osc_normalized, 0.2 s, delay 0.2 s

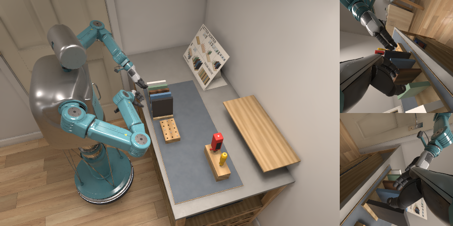R 383 2 158, 58 -4 -82, 6 100 0, 36, tips 15 22 124, 21 72 125, 4 72 126. L 428 150 159, 58 2 -81, -13 99 -7, 36, tips 15 -21 124, 21 -72 126, 4 -72 125. Base. Camera 301 -954 1219, 17 61 -78, 97 -26 0

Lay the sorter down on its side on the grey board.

[0.029, -0.025, -0.084, -0.011, -0.213, 0.004, 0.26, 0.000, 0.000, 0.000, 0.000, 0.000, 0.000, 0.000, 0.000, 0.000, -0.016, 0.118, -0.083, 0.036, -0.218, -0.071, 0.25, 0.000, 0.000, 0.000, 0.000, 0.000, 0.000, 0.000, 0.000, 0.000, 0.000, 0.000, 0.000]
